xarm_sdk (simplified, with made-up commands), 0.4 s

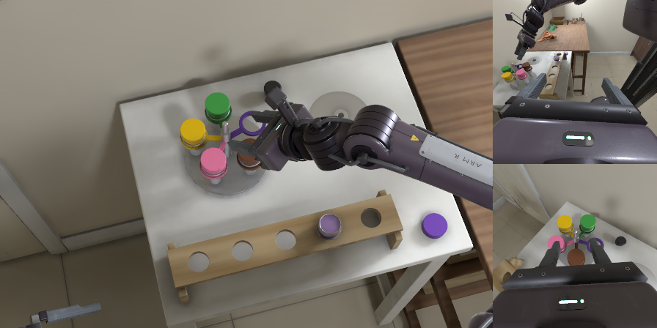R 612 -271 175, 69 25 -68, 34 -94 0, 58. L 401 121 288, -27 -91 -32, -94 32 -12, 110. Base. Camera 150 45 1323, 33 -22 -92, -57 -82 0
right.set_servo_cartesian([611.6, -271.2, 174.6, 179.9, -47.3, 20.1])
right.set_gripper_position(450)
left.set_servo_cartesian([401.1, 121.3, 287.6, -159.5, -69.9, -128.1])
left.set_gripper_position(850)
base.move(0.0, 0.0, 0.0)

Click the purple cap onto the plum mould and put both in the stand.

right.set_servo_cartesian([529.1, -332.1, 164.8, 179.7, -48.0, 12.6])
right.set_gripper_position(496)
left.set_servo_cartesian([401.9, 121.2, 287.3, -159.6, -69.9, -128.0])
base.move(-0.1, 0.1, 0.0)
